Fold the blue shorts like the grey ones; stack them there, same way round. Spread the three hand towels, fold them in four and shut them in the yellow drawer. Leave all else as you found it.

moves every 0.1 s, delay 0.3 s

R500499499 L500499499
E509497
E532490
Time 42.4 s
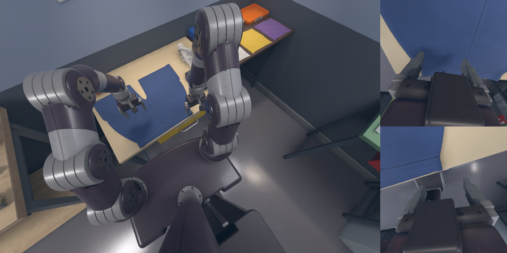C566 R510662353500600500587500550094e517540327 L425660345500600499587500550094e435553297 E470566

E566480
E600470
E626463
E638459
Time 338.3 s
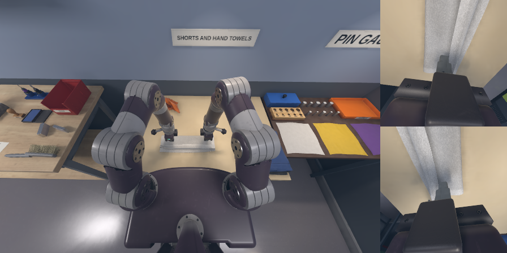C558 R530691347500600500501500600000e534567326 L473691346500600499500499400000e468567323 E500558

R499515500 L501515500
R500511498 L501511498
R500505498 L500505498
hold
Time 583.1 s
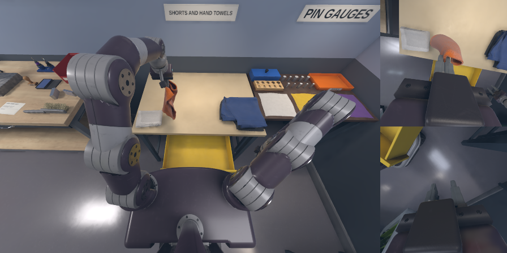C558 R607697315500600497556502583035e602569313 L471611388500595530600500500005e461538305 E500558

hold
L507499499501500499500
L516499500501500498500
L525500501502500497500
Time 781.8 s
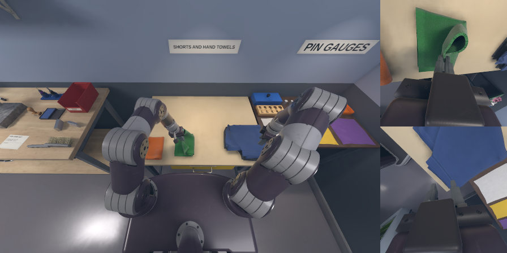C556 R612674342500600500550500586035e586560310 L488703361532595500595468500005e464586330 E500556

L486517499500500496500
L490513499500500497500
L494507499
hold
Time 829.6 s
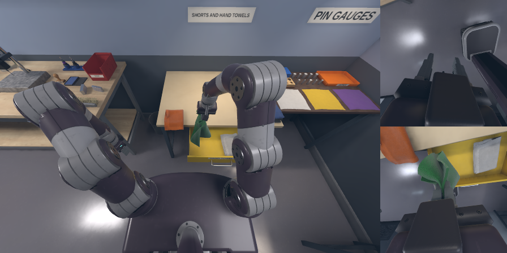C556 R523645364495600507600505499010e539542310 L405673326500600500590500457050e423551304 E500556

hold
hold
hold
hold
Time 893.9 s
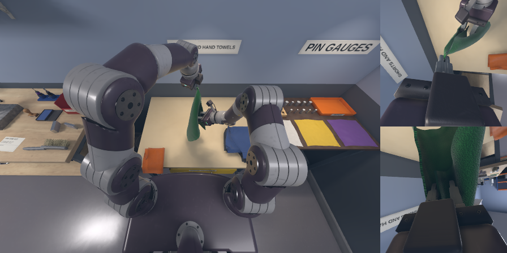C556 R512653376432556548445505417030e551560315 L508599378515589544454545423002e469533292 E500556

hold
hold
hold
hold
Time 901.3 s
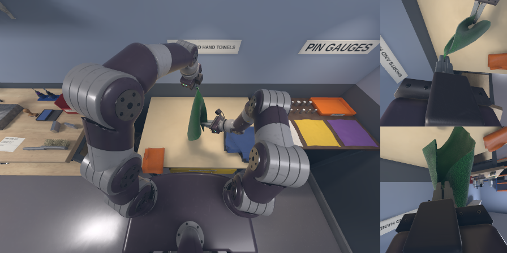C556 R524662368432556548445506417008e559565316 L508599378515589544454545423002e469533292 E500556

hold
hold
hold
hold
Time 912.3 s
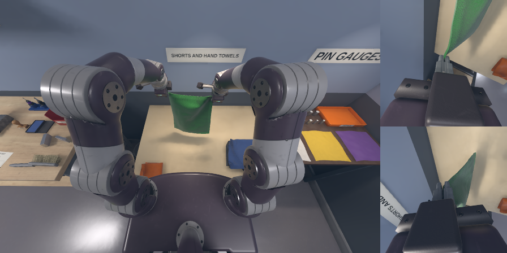C556 R536623386500586550500550414007e544535298 L470614386500587550499550413002e460534294 E500556

R499506534510500500500 L500506534510500499500
R500514522504500500500 L500514522504500500500
R501521507499500500500 L500522507499500500500
R501524488493500500500 L500524487493499500500
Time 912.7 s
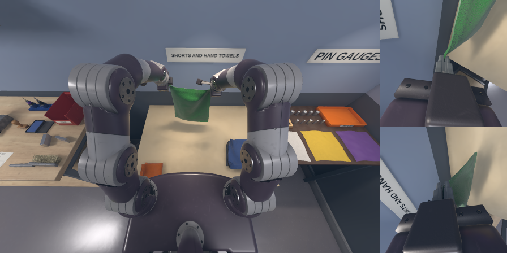C556 R536625402500578563500563422007e544541307 L471616402501578563500563422002e461539303 E500556

R500523472488500500500 L499523471488499500500
R499520463486500500500 L500521463486500500500
R499519462486500500500 L500520463485500500500
R500521465486500500500 L500522465485500500500
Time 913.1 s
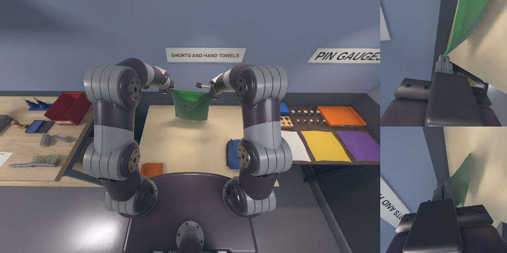C556 R536634402501581559499559419007e543546312 L470625403500581559500559419002e462543308 E500556

R500524468486500500500 L501524468486500500500
R500526469486500500500 L501526468486501500500
R500526469487500500500 L500525469487500500500
R500526469489500500500 L500526469489500500500
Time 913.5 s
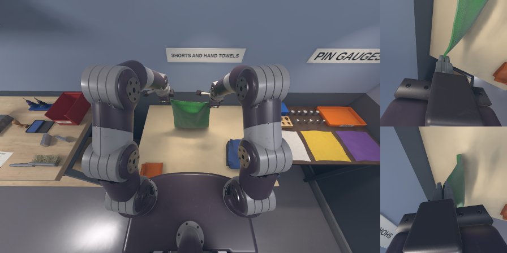C556 R536643389501591542499542409007e543544312 L470634389500591541500541409002e462542308 E500556

R499526469490499500500 L500526470490500500500
R499525470491500500500 L500525471491500500500
R500526471491500500500 L500526471491500500500
R501526472491500500500 L500527471491500500500
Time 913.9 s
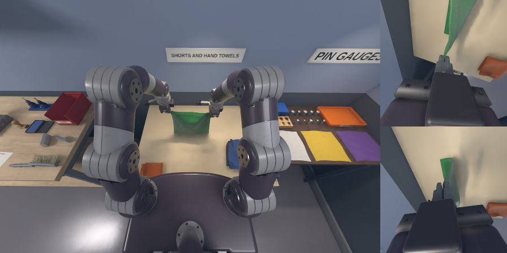C556 R536654376501597526499526403007e542547314 L470645376500597526500526403002e462543309 E500556

R500526472491500500500 L500526472491500500500
R500526472492500500500 L500525472491500500500
R500525472493500500500 L500525471493500500500
R500524472495500501500 L500525471495500500500
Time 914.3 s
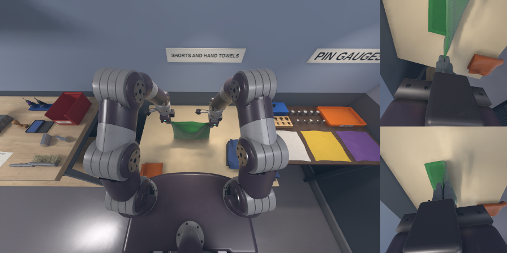C556 R536665364501599513499513401007e541550317 L470656364500599513500513401002e463546312 E500556

R500524472497500501500 L500524472
R500524472498500500500 L500524472498500500500
R500524473498500500500 L500524473498500499500
R500524474 L500524473498500499500
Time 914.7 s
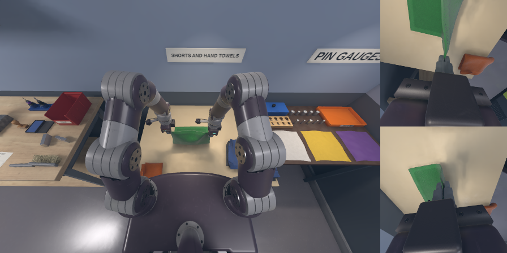C556 R536676353500600504499504400007e540555321 L470667353500600504500504400002e464550315 E500556

R500524474498500500500 L500524473498500500500
R500523474 L500525472
R500523473498500500500 L500525471499500500500
R500522474 L500524472499500500500
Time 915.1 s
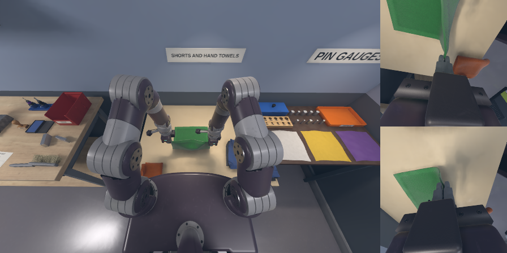C556 R536687342500600502499502400007e539561324 L470678342500600502500502400002e465554317 E500556

R500521475 L500524472
R500521475e494521502 L500524471e509521513
R500521475 L500524471
R500521476 L500524472
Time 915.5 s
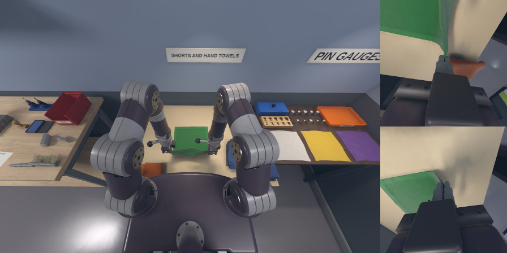C556 R536697331500600500499500400007e536568327 L470689331500600500500500400002e468561321 E500556

R500520477 L501524473
R500519480 L500525473
R500517483 L500525474
R500516485 L500527476
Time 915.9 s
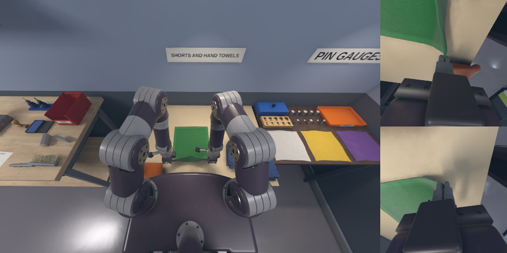C556 R536706321500600500499500400007e534577328 L470699319500600500500500400002e471570325 E500556

R500515488 L500527477
R500513491 L500523481
R500509493 L500517486
R500504496 L500509493
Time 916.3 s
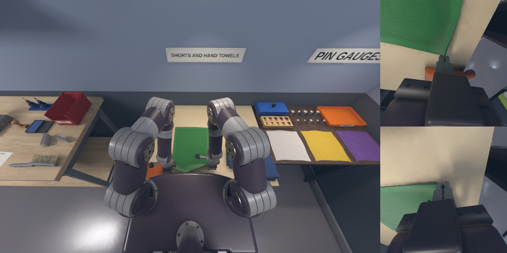C556 R536713315500600500499500400007e531587330 L470710309500600500500500400002e476584328 E500556

L500502496
hold
hold
hold
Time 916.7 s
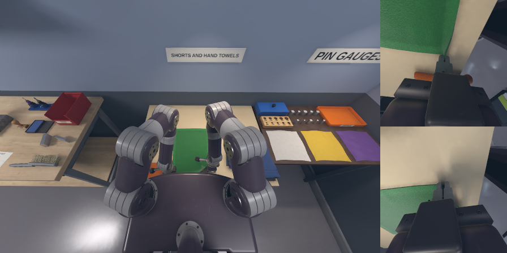C556 R535717313500600500499500400007e530592330 L470717304500600500500500400002e479594328 E500556

hold
R500499500
R501499500
hold
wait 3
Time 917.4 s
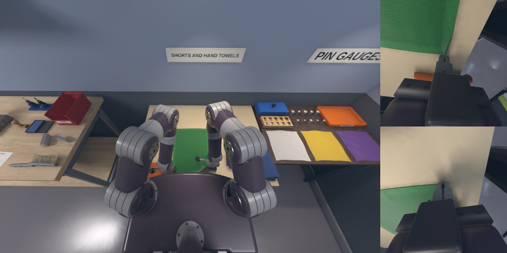C556 R536716313500600500499500400007e530592330 L470716304500600500500500400002e479594328 E500556

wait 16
R499496503 L500494504
R499491507 L500488509
R499486511 L500481513
R499482514 L500477516
R500480515 L500475519
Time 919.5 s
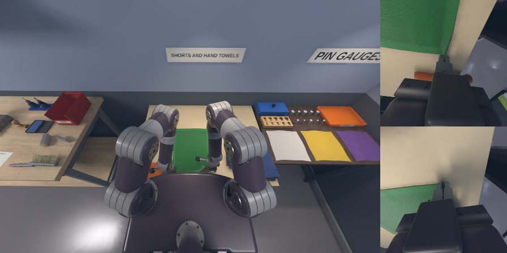C556 R536716314500600500499500400007e530591330 L470716305500600500500500400002e479593328 E500556

R500480515 L499476520
R500480516 L499476520
R500481516 L500477520
R500481515 L500477521
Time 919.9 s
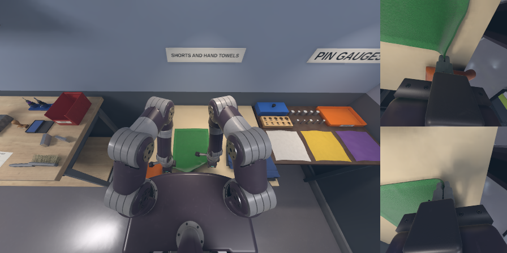C556 R535709319500600500499500400007e532583329 L470707312500600500500500400002e475582328 E500556

R500481516 L500477521
R500481517 L500476521
R500480517 L500476522
R500480517 L500477522
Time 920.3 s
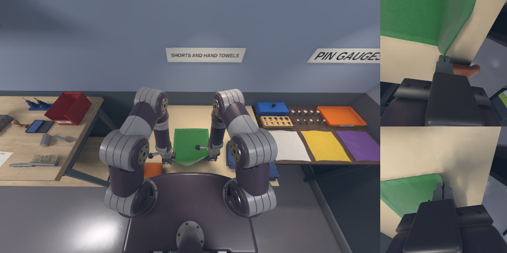C556 R535701326500600500499500400007e535574328 L470697321500600500500500400002e471570325 E500556

R500482517 L500478521
R500484519 L500480523
R500486519 L500482524
R500487520 L500485526
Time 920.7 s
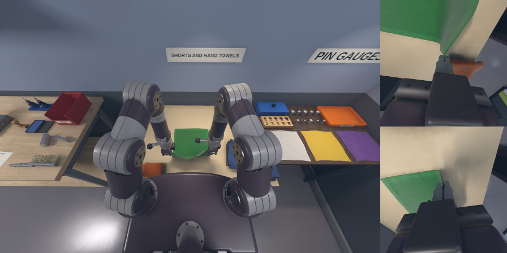C556 R536693333500600500499500400007e537567325 L470687330500600500500500400002e468561322 E500556

R500488522 L500486528
R500492522 L500490529
R500495523 L500494529
R500500523499500500500 L500500530499500500500
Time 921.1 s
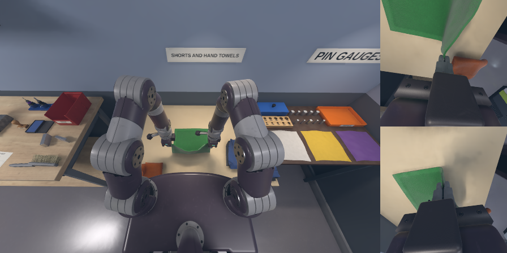C556 R536687342500600500499500400007e539562324 L470680341500600500500500400002e466556320 E500556

R500505523 L500506529498500500500
R500509522498500500500 L500512527498500500500
R500511521 L500515527499500500500
R500513519499500500500 L500516525499500500500
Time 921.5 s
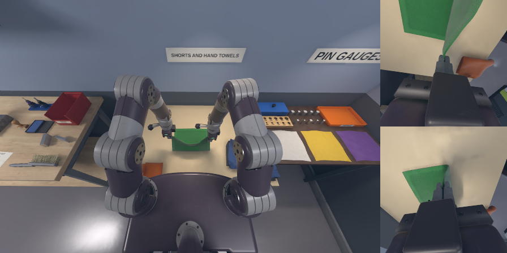C556 R536685352500600499499499400007e540563326 L470677354500600499500499400002e465558323 E500556

R500514518499500500500 L500516524499500500500
R500515517499500500500 L500519522
R500515517499500500500 L500520521499500500500
R500517516499500500500 L500522520
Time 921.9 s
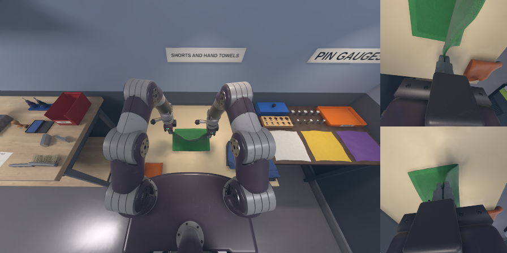C556 R536690361500600496499496400007e540571331 L470684365500600495500495400002e465567330 E500556

R500518516499500500500 L500523521499500500500
R500519515499500500500 L500523520
R500519515499500500500 L500524519500500499500
R500519514 L500524518500500499500
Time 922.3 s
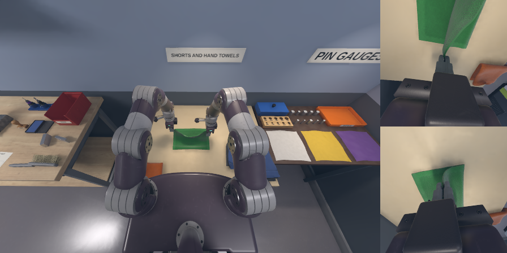C556 R536697369500600494499494400007e540580336 L470692374500600493500493400002e465579337 E500556

R500519513499500500500 L500525517499500500500
R500519512 L500525515
R500519511 L500525514
R500515508 L500521511
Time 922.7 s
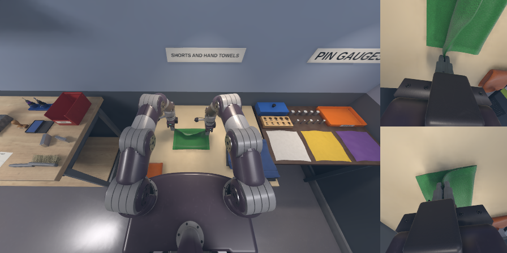C556 R536706375500600492499492400007e540591340 L470703383501600491500491400002e464593341 E500556

R500511505 L500517507
R500505502 L500509503
hold
R500499499
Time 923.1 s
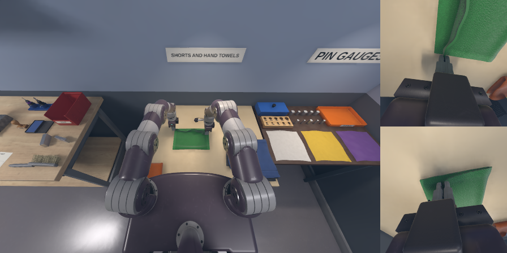C556 R536714380500600491499491400007e540602341 L470713389500600490500490400002e464609343 E500556

hold
hold
hold
hold
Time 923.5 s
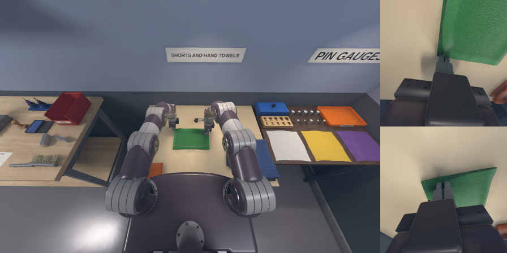C556 R536716381500600492499492400007e540604342 L470716390500600491500491400002e464612343 E500556

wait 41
R500498502501500500511 L501499500501500500512
R500498505502499500519 L501499502502500500522
R500498511502499500500 L500498504503500500500
R500499516502500500500 L499497506503500500500
R500499519503500500500 L498495506503500500500
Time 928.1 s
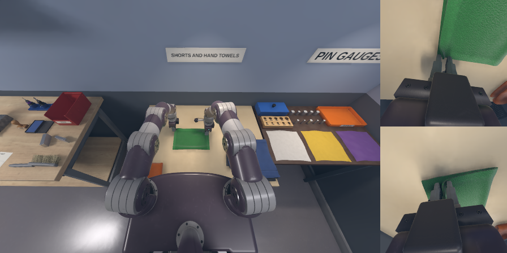C556 R536715382500600492499492400026e540604342 L471716391500600492500492400024e464612343 E500556

R501499520505500500500 L496492504502500500506
R501498520506500500500 L493486501503500500500
R501496518505500500504 L490479498504500500500
R502489513505500500500 L485471492505500500500
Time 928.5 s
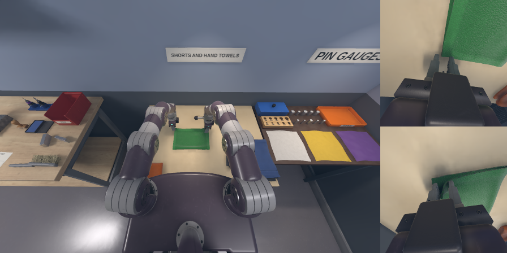C556 R536715389500600496500496400026e541608342 L470715393500600496500496400030e464612343 E500556

R504481507505500500507 L479467485505500500505
R506472499504495500500 L474466479503498500500
R507468493502490500500 L472468475500496500500
R506475490500487500500 L476476475499495500500
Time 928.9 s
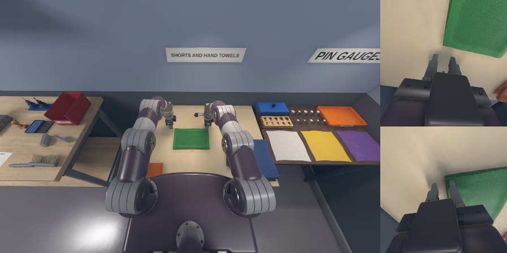C556 R537713396500600503500503400035e541609342 L465706392500600502500502400035e462600342 E500556

R505486489500484500500 L481484477499494501500
R504492489500483501500 L484489478498493501500
R503493490500483501500 L484489478498493500503
R503494490501483501500 L484489478499494500500
